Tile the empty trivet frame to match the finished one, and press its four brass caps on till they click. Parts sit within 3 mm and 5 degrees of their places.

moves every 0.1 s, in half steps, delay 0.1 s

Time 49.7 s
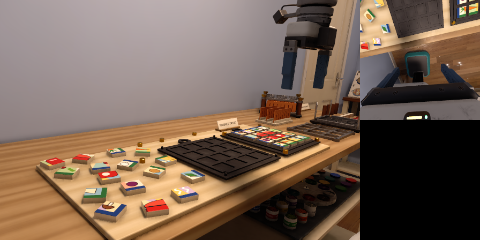C513 R563517404500600499581500559110e595409331

hold
B504500500
B514500500
B526500500
B534500500
B535500500
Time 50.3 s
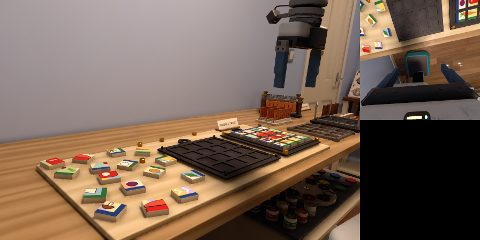C513 R559517410500600499581500559110e592409335

B530500500
B519500500
hold
hold
hold
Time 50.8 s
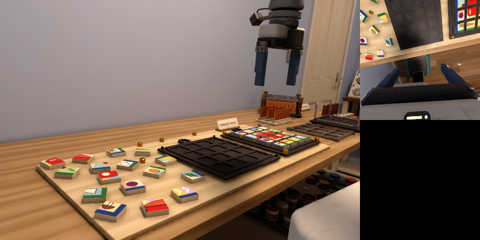C513 R553517418500600499581500559110e585409345

hold
hold
hold
R481512487502496501460
R458526475502490501460
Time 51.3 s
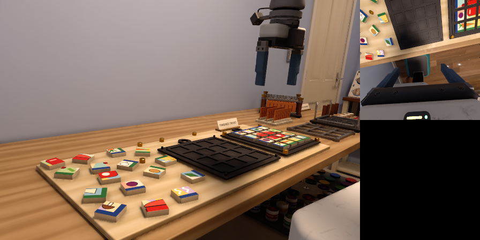C513 R553517418500600499581500559110e584409345

R428542456502484501460
R411552444500480500460
R401560436499478502460
R400562436499476502462
R400562436499476502500
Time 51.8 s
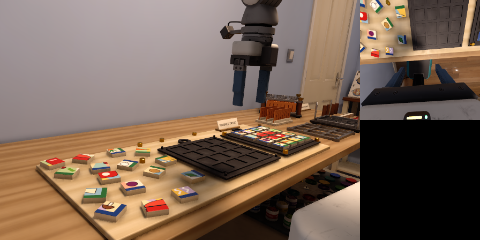C513 R534529406500600500571500571076e580410349

R400560436499476502500
R398560435499476502500
R398560435499476502500
R398562435497478501500
R400562436497478501500
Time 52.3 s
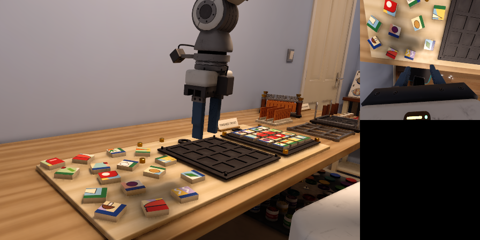C513 R509544390500600501555499584051e562413356

R400562436499478502500
R400560436499476502500
R398560435500476500500
R399560437500476500500
R408554443499478502500
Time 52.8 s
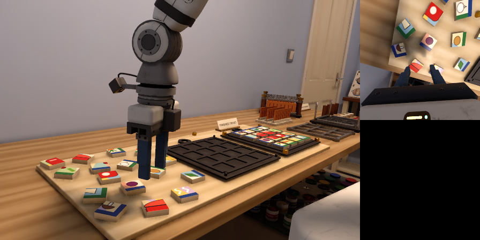C513 R484559374501600500537499593051e538423357

R422546450499482502500
R443532463499488502500
R464522477499492502500
R482510490
hold
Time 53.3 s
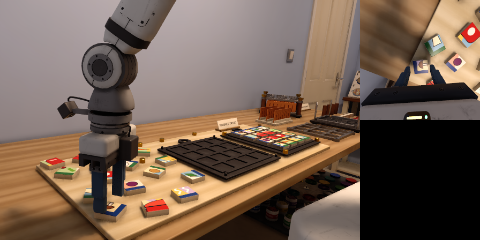C513 R469568365500600500526500597051e523433353

hold
hold
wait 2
R505502504
R508504507500498500500
R506512506
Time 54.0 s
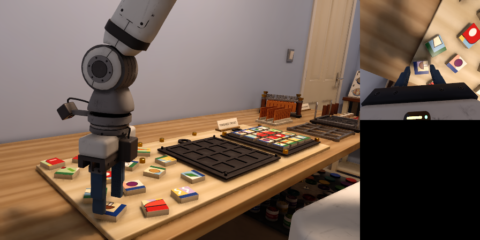C513 R469569365500600500526500597051e522434353

R501518503
R500520500
R500514500500500500480
hold
R500502500
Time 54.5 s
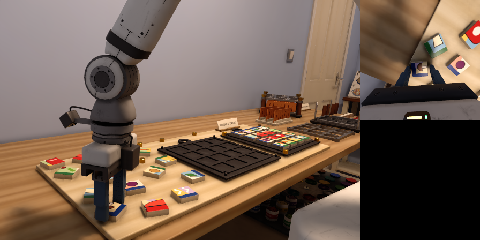C513 R470572365500600500525500597045e520436354

hold
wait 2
R500484500
R502468505500504500500
R510458527500518500500
R520460553500538500500
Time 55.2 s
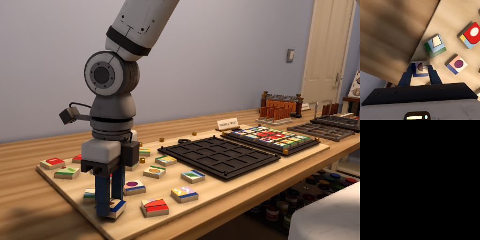C513 R469570366500600500526500597041e522434353

R530470591498564499500
R540482617498582499500
R543492633500592500500
R544498636501594498500
R545500634501594498500
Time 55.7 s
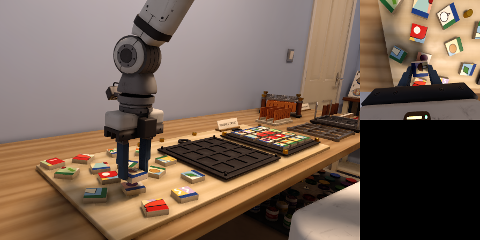C513 R477563388500600499573501569041e530431365

R545500634500594500500
R544498636502594501500
R545498634502594501500
R545500634500594500500
R543500631500592500500
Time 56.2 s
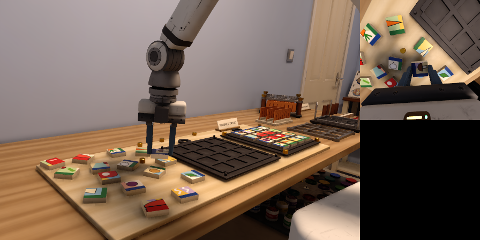C513 R488563422500600500600500494041e536434382

R541506620500584500500
R536508604501574498500
R525510574501554498500
R515508548502534501500
R505504521502516501500
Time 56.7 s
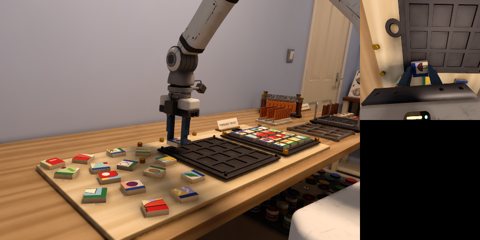C513 R498565449500600499573499432041e540442397

hold
R500500500
hold
hold
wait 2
R505500498
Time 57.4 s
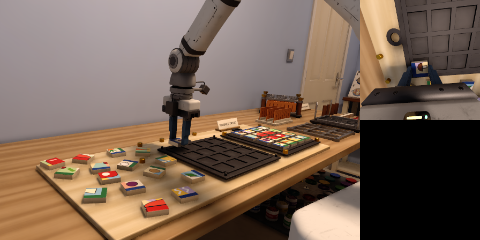C513 R499566452500600500569500427041e540443398

R508502496
R508508496
R503514499
R500516500
R500514500
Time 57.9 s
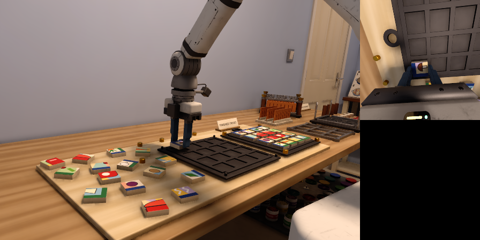C513 R500568451500600500569500427041e541443398

R500510500
R500508500500500500510
R500504500500500500504
hold
hold
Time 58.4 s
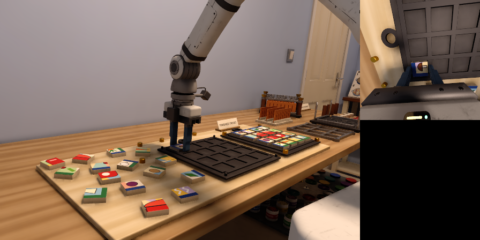C513 R500570452500600500569500427045e540444399

R500498500
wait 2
R500486500
R499474496
R488470473500498500500
R477478445500496500507
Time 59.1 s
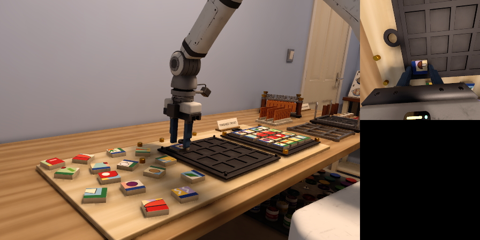C513 R500566451500600500569500427045e541443398

R462494419500494500500
R460510408500494500500
R467522423
R478522448500498500500
R489514477
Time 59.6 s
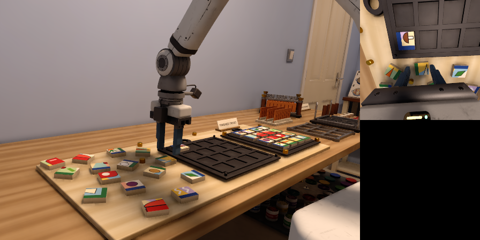C513 R491567433500600500571500430052e536439389

hold
R500500500
hold
hold
R502510501
R504520501500498500500
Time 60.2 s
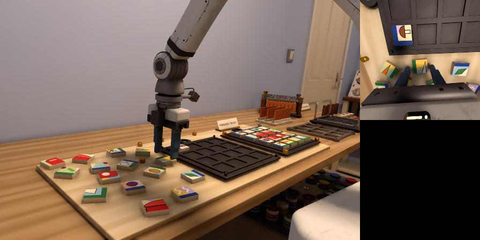C513 R491569431500600500572500430052e535439388

R504522501
R502516501500500500480
hold
hold
hold
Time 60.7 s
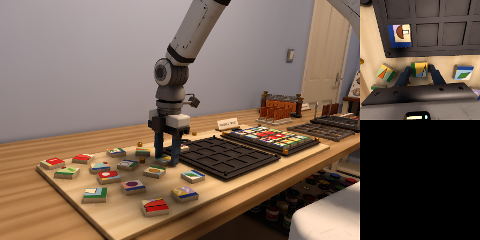C513 R491573431500600500572500431047e533441390

hold
hold
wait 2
R500484500
R502470501500496500500
R512464502500482500500
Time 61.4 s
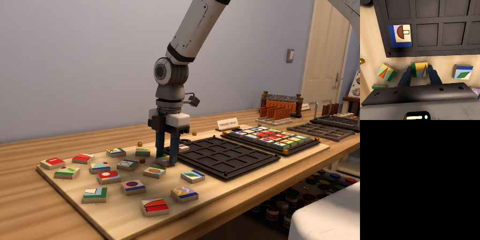C513 R491571431500600500572500431041e534441390

R525472502500462500500
R540476506500438500500
R552476509500418500500
R560480510501408498500
R562490511501406498500
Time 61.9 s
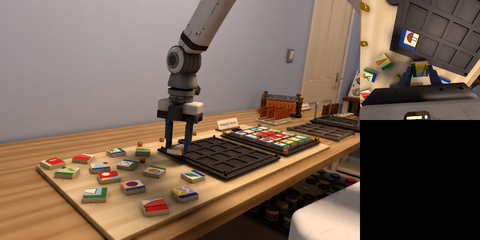C513 R500564433499600500596501471041e540435388

R562498511501406498500
R562500511501406498500
R560498510501406498500
R561498508501406498500
R561500508501406498500
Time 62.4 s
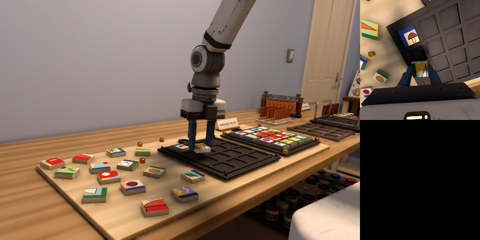C513 R515563435500600500587500550041e548431389

R560500510501404498500
R560500510501404498500
R560500510501406498500
R560500510501406498500
R560500510501406498500
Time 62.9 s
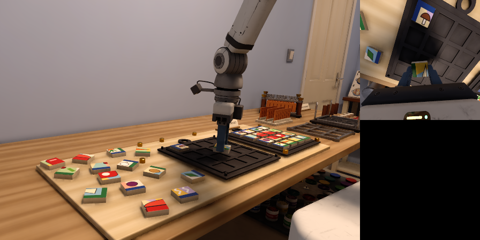C513 R530563437500600500523500597041e556429390

R560502510501406498500
R560504510500406500500
R554506508500414500500
R548508508501426498500
R533508507501446498500
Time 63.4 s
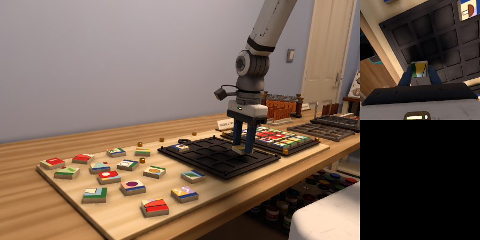C513 R544564439500600500448500586041e563427392

R522506503501466498500
R510502501500484500500
hold
hold
hold
hold
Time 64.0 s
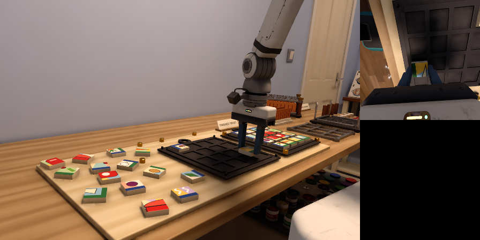C513 R548565440500600500431500573041e566428394

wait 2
R499508497
R498516495
R498520495
R499516497
R501512498
R500506500500500500510
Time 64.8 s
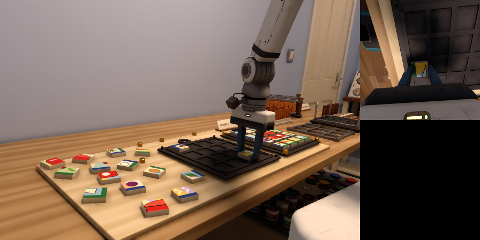C513 R548569439500600500431500573041e565429395

R500502500500500500504
hold
R500500500
hold
hold
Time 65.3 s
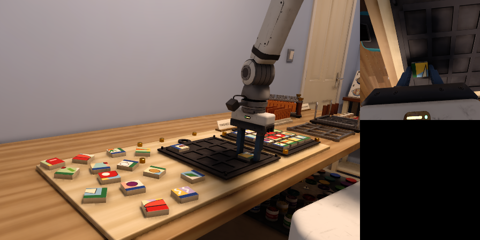C513 R548570439500600500431500573045e564430396

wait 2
R500486500
R497476497
R484470480502502501500
R468476457500506500507
R445482432500508500500
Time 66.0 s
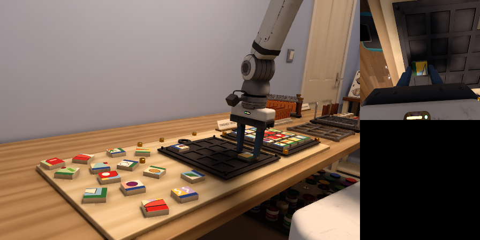C513 R547566438500600500432500573045e565428393

R429490412500510500500
R418496400500510500500
R417498397499512502500
R418500400499512502500
R418500400497512501500
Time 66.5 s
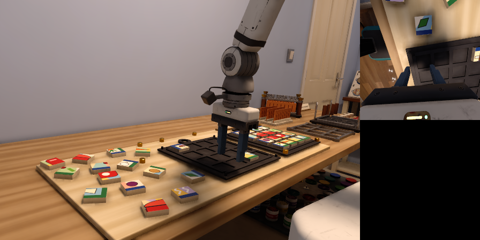C513 R529563417501600501438500578052e556423380

R419500398497510501500
R418504400497510501500
R426514409499510502500
R435524420499510502500
R452526443
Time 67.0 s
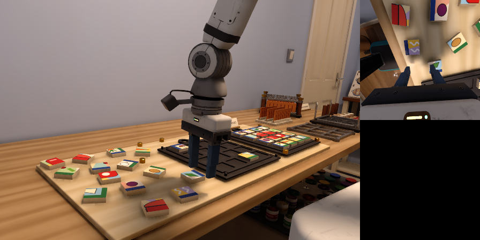C513 R510564393501600501446500584052e545423368

R470520464497504501500
R486512485
hold
R501500498500500500500
hold
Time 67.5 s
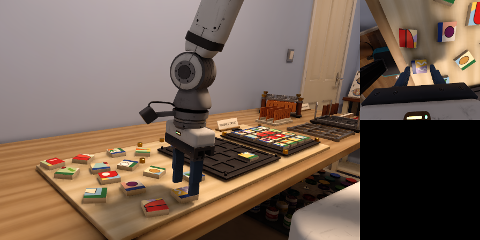C513 R503569385500600500448500586052e538426365

R500500500
hold
hold
hold
R501510498
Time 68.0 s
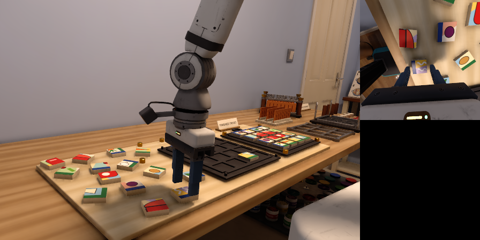C513 R503569385500600500449500586052e538426365

R499518497
R499520497
R498514499500500500480
hold
R500502500
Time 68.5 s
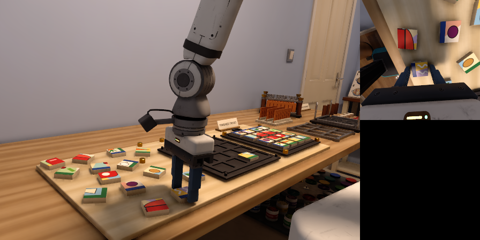C513 R503572384500600500449500586048e535428366

hold
hold
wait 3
R500484500
R501470503500502500500
R503462516500516500500
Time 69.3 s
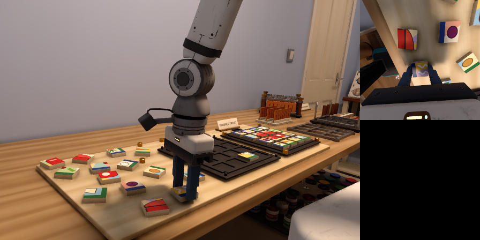C513 R502571385500600500449500586041e536427366

R503468533500536500500
R504472556500560500500
R505476570500578500500
R509484579499586502500
R508494581499588502500
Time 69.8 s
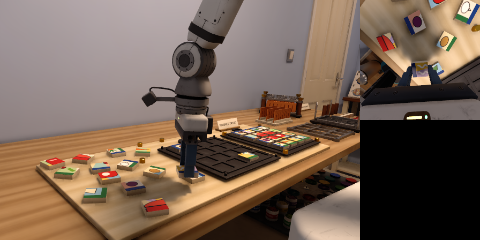C513 R504563396500600500491500600041e542424368

R508500581500588500500
R508500581501588498500
R508500581500588500500
R508498581500590500500
R509500579500590500500
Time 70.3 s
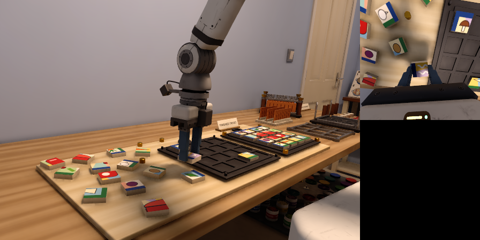C513 R506563416500600499563500578041e544427378

R507498579502588501500
R507500579502588501500
R508498581500588500500
R508500581500588500500
R508498581500588500500
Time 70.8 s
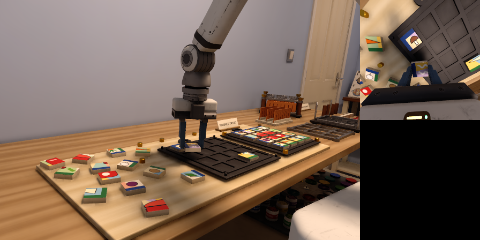C513 R508563436500600499599500512041e545433389

R507500579500590500500
R507502579499588502500
R507506572501580503500
R506508561502568501500
R506508544502550501500
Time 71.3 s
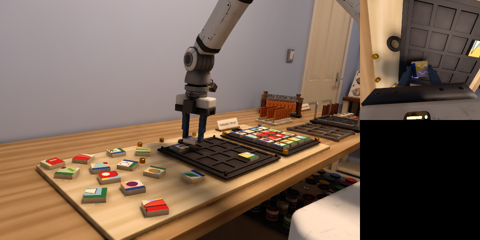C513 R510564456500600499582500442041e546440399

R503508528500532500500
R502512513500516500500
R501516504
R498518499
R501516498
